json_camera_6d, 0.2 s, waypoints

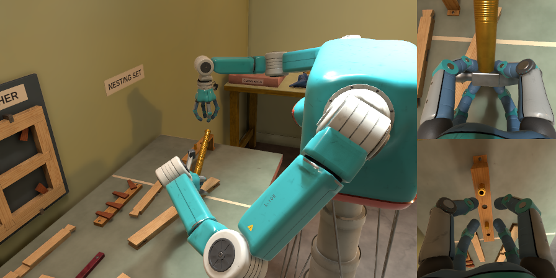R -8 -88 1350, 5 91 42, 28 39 -88, 33, tips 0 -24 123, 23 0 123, 0 23 123, -24 0 123. L -49 159 1021, 18 33 93, 84 -54 3, 28, tips 0 21 121, 21 0 121, 0 -21 121, -21 0 121. Base. Camera 1482, -4 -89 -45
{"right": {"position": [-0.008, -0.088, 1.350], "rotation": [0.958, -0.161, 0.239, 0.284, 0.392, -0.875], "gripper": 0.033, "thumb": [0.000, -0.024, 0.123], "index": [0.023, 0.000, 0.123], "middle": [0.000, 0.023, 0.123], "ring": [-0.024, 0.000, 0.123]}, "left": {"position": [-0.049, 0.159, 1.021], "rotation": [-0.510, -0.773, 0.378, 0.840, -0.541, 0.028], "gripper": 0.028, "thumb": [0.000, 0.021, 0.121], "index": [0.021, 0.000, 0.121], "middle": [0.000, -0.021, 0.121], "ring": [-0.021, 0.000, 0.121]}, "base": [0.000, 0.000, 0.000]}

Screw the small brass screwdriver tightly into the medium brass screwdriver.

{"right": {"position": [-0.007, -0.069, 1.369], "rotation": [0.938, -0.192, 0.288, 0.343, 0.409, -0.846], "gripper": 0.034, "thumb": [0.000, -0.024, 0.123], "index": [0.023, 0.000, 0.122], "middle": [0.000, 0.023, 0.123], "ring": [-0.024, 0.000, 0.123]}, "left": {"position": [-0.049, 0.157, 1.020], "rotation": [-0.512, -0.774, 0.371, 0.839, -0.544, 0.023], "gripper": 0.012, "thumb": [0.002, -0.007, 0.103], "index": [-0.018, 0.008, 0.087], "middle": [0.010, 0.009, 0.101], "ring": [0.010, 0.010, 0.099]}, "base": [0.000, 0.000, 0.000]}
